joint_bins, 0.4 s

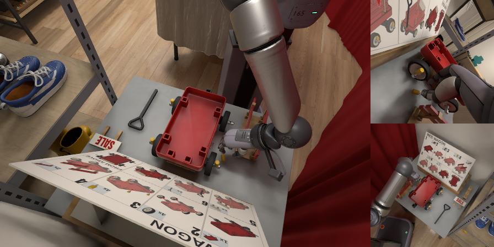R joints 116 24 26 92 107 79 -18, 459 -249 84, -3 -3 -100, -41 -91 4, 10, tips 13 23 104, 13 55 105, 5 36 63, -9 34 55. Torso joints 801. Base. Camera 693 -387 653, -51 3 -86, 7 100 0

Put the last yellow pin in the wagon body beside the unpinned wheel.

126 128 127 130 126 125 131 29 128 128 128 128 128 128 128 128 128 128 128 128 128 128 128 128
